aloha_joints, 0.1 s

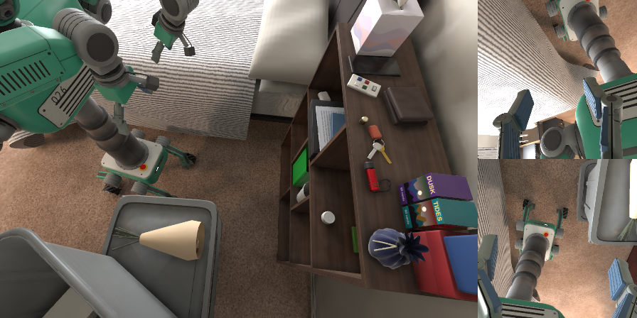R joints 141 20 67 104 136 79 -111, 393 -82 1099, 0 0 -100, 0 -100 0, 116. L joints 162 -6 14 106 7 -85 3, 340 173 1071, -51 3 -86, -16 -99 6, 62. Torso joints 241. Base. Camera 738 -338 1582, -9 39 -92, 96 28 3
[2.824, -0.105, 0.252, 1.846, 0.123, -1.485, 0.046, 0.54, 2.462, 0.349, 1.163, 1.820, 2.372, 1.385, -1.929, 1.00, 0.241, 0.000, 0.000, 0.000]

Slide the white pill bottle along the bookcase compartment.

[2.829, -0.105, 0.253, 1.850, 0.125, -1.484, 0.047, 0.54, 2.465, 0.352, 1.164, 1.824, 2.373, 1.384, -1.927, 1.00, 0.241, 0.052, 0.015, 0.011]
